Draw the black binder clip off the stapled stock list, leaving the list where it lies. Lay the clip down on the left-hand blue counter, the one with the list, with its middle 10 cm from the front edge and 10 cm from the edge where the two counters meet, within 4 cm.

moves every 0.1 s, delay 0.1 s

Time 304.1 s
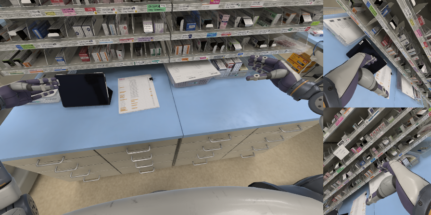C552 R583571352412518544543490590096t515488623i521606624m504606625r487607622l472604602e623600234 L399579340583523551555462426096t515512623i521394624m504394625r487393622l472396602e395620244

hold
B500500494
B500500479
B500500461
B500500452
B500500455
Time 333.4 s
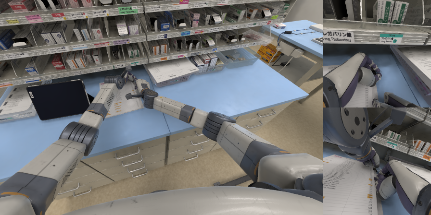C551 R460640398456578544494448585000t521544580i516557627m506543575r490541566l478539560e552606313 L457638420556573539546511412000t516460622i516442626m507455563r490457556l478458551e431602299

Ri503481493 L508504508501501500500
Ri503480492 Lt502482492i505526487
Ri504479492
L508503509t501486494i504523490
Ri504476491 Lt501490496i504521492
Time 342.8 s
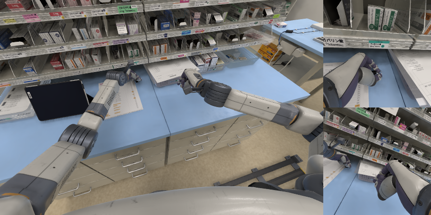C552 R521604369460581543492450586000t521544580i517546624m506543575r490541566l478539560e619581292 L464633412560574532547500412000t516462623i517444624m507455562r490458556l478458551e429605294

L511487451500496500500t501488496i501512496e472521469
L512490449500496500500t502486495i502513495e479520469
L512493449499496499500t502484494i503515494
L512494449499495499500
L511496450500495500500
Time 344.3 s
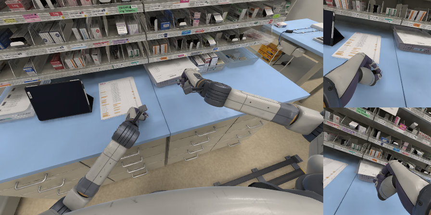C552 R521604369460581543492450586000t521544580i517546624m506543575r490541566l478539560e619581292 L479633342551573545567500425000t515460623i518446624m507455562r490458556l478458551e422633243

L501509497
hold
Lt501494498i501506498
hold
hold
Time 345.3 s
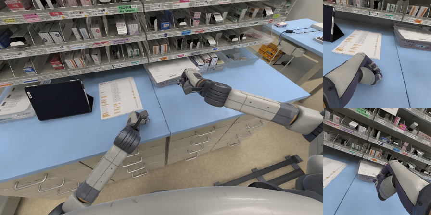C552 R521604369460581543492450586000t521544580i517546624m506543575r490541566l478539560e619581292 L480637340551573545566500425000t516463624i516443625m507455562r490457556l478458551e422633239

Lt499522499i499479500m500501507r501504503l500500503
Lt498517500i499483500m500501505r500501505l500501503
Lt499509500i499492500m499500506r500501504l501502506
Lt499501501m499500506r500500507
Lr500501505l500500503
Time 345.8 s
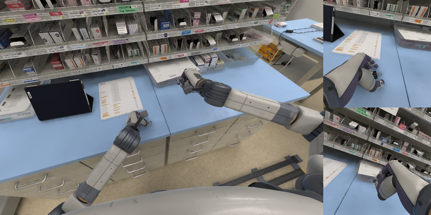C552 R521604369460581543492450586000t521544580i517546624m506543575r490541566l478539560e619581292 L480637340551573545566500425027t515482624i515424625m506456569r490459561l478460556e422633239

Lr500500504l500500502
hold
Lm500500501r500500501
L500499500l501500501
L500497500
L499493500
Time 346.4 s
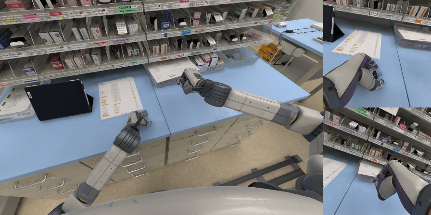C552 R521604369460581543492450586000t521544580i517546624m506543575r490541566l478539560e619581292 L480637340551573545566500425026t515481625i515424625m506456574r490460566l479461559e422633240

L497486499
L494478498
L489471496e493496509
L482467493e488495510
L477465491e484494508
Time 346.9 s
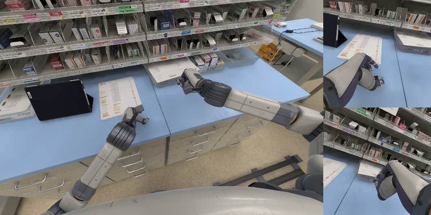C552 R521604369460581543492450586000t521544580i517546624m506543575r490541566l478539560e619581292 L476627339551573545567500425026t515481625i515424625m506456574r490460566l479461559e421633242

L474465489
L475470490
L477475491
L482482493
L487487495
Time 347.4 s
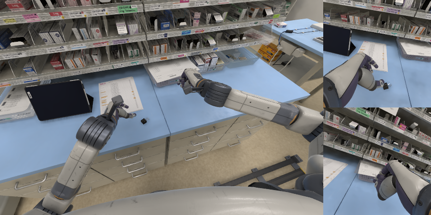C552 R521604369460581543492450586000t521544580i517546624m506543575r490541566l478539560e619581292 L463611333551573545566500425026t515481625i515424625m506456574r490460566l479461559e412629245

L492492497
hold
hold
hold
hold
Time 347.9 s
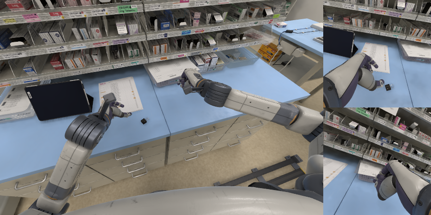C552 R521604369460581543492450586000t521544580i517546624m506543575r490541566l478539560e619581292 L461608332551573545566500425026t515481625i515424625m506456574r490460566l479461559e411628245

hold
hold
hold
hold
hold
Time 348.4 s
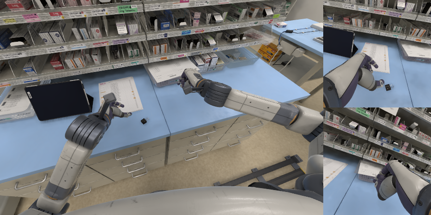C552 R521604369460581543492450586000t521544580i517546624m506543575r490541566l478539560e619581292 L461609332551573545566500425026t515481625i515424625m506456574r490460566l479461559e411628245

done
